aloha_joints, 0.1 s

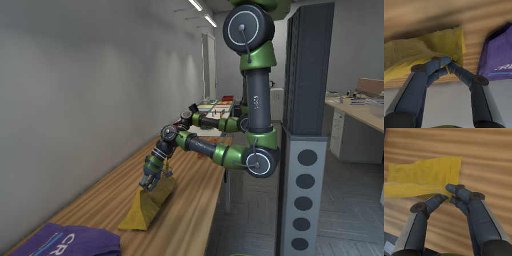R joints 8 -6 105 56 -90 62, 507 -146 956, 47 25 -85, 25 -96 -14, 0, tips 0 -4 145, 12 4 147, -12 3 146. L joints -16 -12 114 -42 -80 -85, 477 184 957, 38 -8 -92, 32 95 5, 0, tips 0 7 144, 12 -4 147, -12 -5 144. Torso joints 759. Base. Camera 86 885 1411, 25 -93 -27, -97 -24 -6
[-0.288, -0.213, 1.994, -0.740, -1.401, -1.484, 0.00, 0.000, 0.007, 0.144, 0.012, -0.004, 0.147, -0.012, -0.005, 0.144, 0.139, -0.109, 1.825, 0.969, -1.565, 1.076, 0.00, 0.000, -0.004, 0.145, 0.012, 0.004, 0.147, -0.012, 0.003, 0.146, 0.759, 0.000, 0.000, 0.000]

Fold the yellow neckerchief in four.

[-0.285, -0.214, 1.996, -0.736, -1.395, -1.494, 0.00, 0.000, -0.012, 0.133, 0.012, 0.014, 0.137, -0.012, 0.007, 0.139, 0.139, -0.108, 1.823, 0.969, -1.565, 1.076, 0.00, 0.000, 0.019, 0.131, 0.012, -0.015, 0.137, -0.012, -0.015, 0.136, 0.759, 0.000, 0.000, 0.000]
